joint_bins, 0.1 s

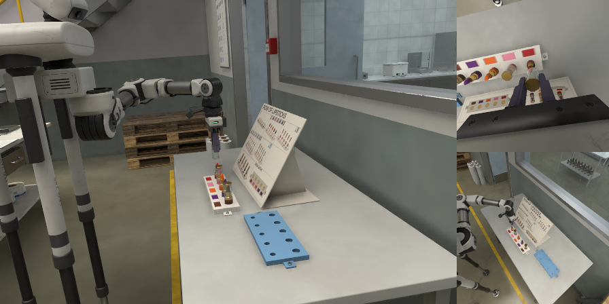R joints -78 100 83 123 78 91 133, 626 107 132, 0 1 -100, -3 100 1, 25. Torso joints 651. Base. Camera 479 -1170 459, 14 95 -26, 98 -17 -7

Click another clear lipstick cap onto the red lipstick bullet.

127 126 129 129 130 126 129 1 128 128 128 128
